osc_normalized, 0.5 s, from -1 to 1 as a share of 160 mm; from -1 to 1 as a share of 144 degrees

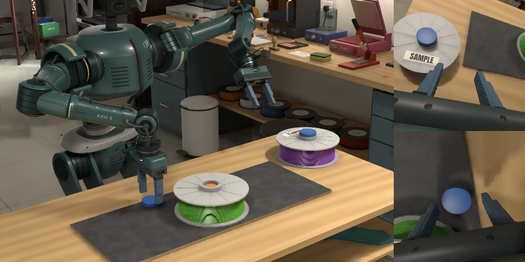R 480 -278 901, 0 0 -100, -97 23 0, 76. L 483 225 1034, 64 -20 -74, -22 -97 8, 56. Base. Camera 1687 -1369 1679, -64 68 -35, 73 68 -3

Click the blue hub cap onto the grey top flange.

[0.007, -0.005, -0.059, 0.000, 0.000, 0.000, -0.38, 0.000, 0.000, 0.000, 0.000, 0.000, 0.000, -0.02, 0.000, 0.000, 0.000]
